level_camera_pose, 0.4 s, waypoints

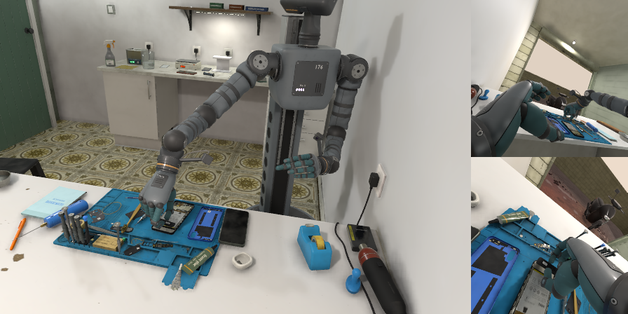R -163 533 680, -1 100 -2, -31 -2 -95, 4, tips 19 32 107, 18 59 108, 6 44 63, -10 42 56, -22 41 52. L 173 443 874, -97 14 -20, -8 59 80, 84, tips 15 2 125, 21 -96 125, 4 -96 125, -12 -97 122, -28 -97 106. Camera 558, 2 43 90, 100 -5 0
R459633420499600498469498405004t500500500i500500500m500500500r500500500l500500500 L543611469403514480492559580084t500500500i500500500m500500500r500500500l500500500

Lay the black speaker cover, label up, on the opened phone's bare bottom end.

R459634419499600497469497405000t499507495i502491496r500501499 L543611469403514480492560580083
